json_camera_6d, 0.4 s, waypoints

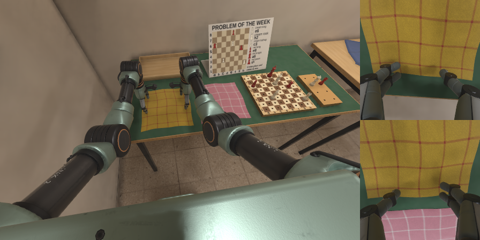R 26 -113 808, -5 50 86, -14 -86 49, 80, tips 0 -49 145, 12 48 146, -12 48 147. L -188 -90 793, 4 50 87, 13 86 -50, 79, tips 0 49 145, 12 -48 147, -12 -48 147. Base. Head -9 57. Camera 670, 0 -54 -84
{"right": {"position": [0.026, -0.113, 0.808], "rotation": [-0.989, 0.095, -0.110, -0.137, -0.858, 0.495], "gripper": 0.080, "thumb": [0.000, -0.049, 0.145], "index": [0.012, 0.048, 0.146], "middle": [-0.012, 0.048, 0.147]}, "left": {"position": [-0.188, -0.090, 0.793], "rotation": [0.991, -0.132, 0.031, 0.130, 0.859, -0.496], "gripper": 0.079, "thumb": [0.000, 0.049, 0.145], "index": [0.012, -0.048, 0.147], "middle": [-0.012, -0.048, 0.147]}, "base": [0.000, 0.000, 0.000], "head": [-0.149, 0.999]}

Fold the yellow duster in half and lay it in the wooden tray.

{"right": {"position": [0.028, -0.094, 0.836], "rotation": [-0.991, 0.109, -0.071, -0.130, -0.840, 0.526], "gripper": 0.080, "thumb": [0.000, -0.049, 0.145], "index": [0.012, 0.048, 0.146], "middle": [-0.012, 0.048, 0.146]}, "left": {"position": [-0.183, -0.072, 0.820], "rotation": [0.992, -0.109, 0.071, 0.130, 0.838, -0.531], "gripper": 0.080, "thumb": [0.000, 0.049, 0.145], "index": [0.012, -0.048, 0.147], "middle": [-0.012, -0.048, 0.147]}, "base": [0.000, 0.000, 0.000], "head": [-0.149, 0.999]}
